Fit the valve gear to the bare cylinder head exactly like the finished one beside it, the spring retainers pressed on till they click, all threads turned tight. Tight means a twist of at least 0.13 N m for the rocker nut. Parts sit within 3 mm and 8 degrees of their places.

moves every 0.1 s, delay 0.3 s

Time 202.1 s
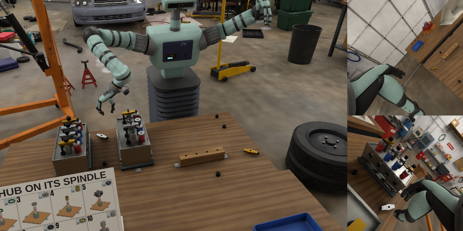C532 R418668526500600500405500468031t513518604i520561605m505561605e397591584 L605573581500600500473500596081t513510603i518411604m503410605e624577655

R489511503499482500500
R489511502499481499500
R489511502500481499500
R489510503500482500500
R490509503500483500500
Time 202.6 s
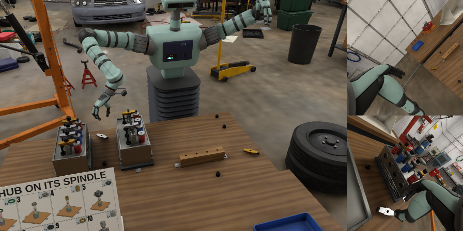C532 R412675526500600500423500436031t513518604i520561605m505561605e389594592 L605573581500600500473500596081t513510603i518411604m503410605e624577655

R492510502499485500500
R494515502499490500500
R496521501500493500500
R498527501
R500530501
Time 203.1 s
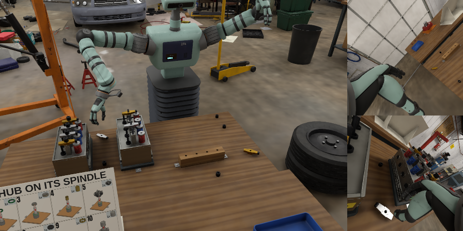C532 R406682527500600500447500415031t513518604i520561605m505561605e384597600 L605573581500600500473500596081t513510603i518411604m503410605e624577655

R500523501
R500514502
R500506502
hold
hold
